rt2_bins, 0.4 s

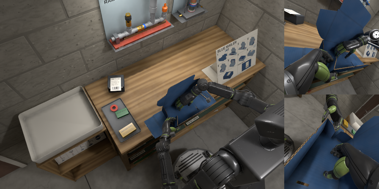R 454 -33 797, 2 0 -100, 9 100 0, 65, tips 16 6 124, 21 87 125, 4 85 125, -12 87 122, -28 89 109. L 372 102 832, -6 -89 -45, -100 7 1, 39, tips 15 -23 123, 21 -76 125, 4 -78 125, -13 -77 121, -27 -79 109. Base. Camera 98 551 1990, 43 -28 -86, -53 -85 0

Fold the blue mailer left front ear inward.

0 128 128 128 128 128 128 86 128 128 128 128 128 128 128 128 128 128 128 128 128 128 128 126 116 127 125 127 127 202 128 122 127 128 133 128 128 133 128 128 133 128 128 133 128 128 128 128
